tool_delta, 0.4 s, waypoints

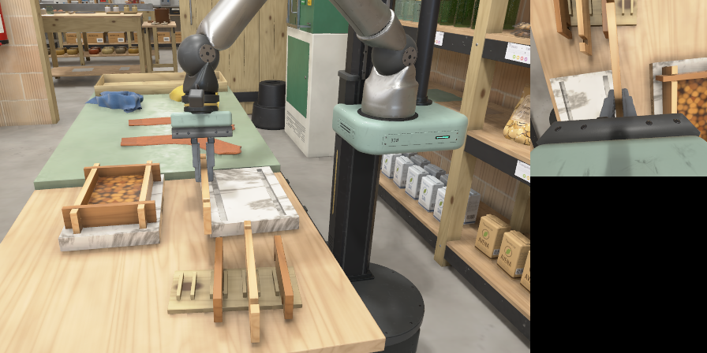R -115 331 794, 3 97 -25, -99 0 -15, 12. Camera 443, 0 39 92, 100 -1 0

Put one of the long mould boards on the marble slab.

R403481490501500496488
